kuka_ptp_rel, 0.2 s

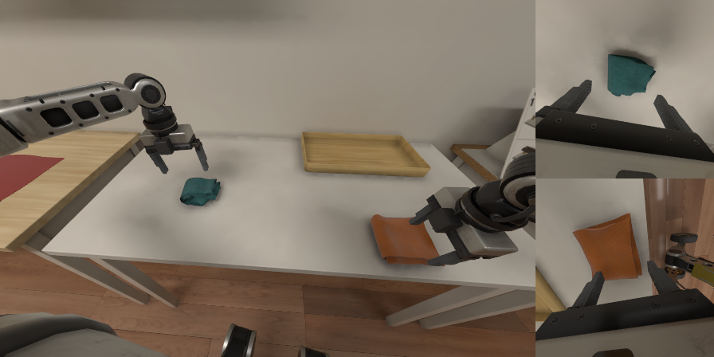R joints 90 71 -96 125 -100 79 135, 379 -268 92, 15 2 -99, -97 -19 -15, 76. L joints 88 67 -87 97 92 -88 -135, 449 345 117, 2 -7 -100, 26 -96 7, 110. Torso joints 374. Base. Camera 120 20 451, 70 17 -69, 23 -97 0

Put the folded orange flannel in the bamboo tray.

R: PTP_REL {A1 -3.67, A2 -0.51, A3 -1.60, A4 -2.86, A5 -3.23, A6 -3.55, A7 -0.92}
L: PTP_REL {A1 -0.02, A2 0.14, A3 0.01, A4 0.09, A5 0.02, A6 0.06, A7 -0.06}
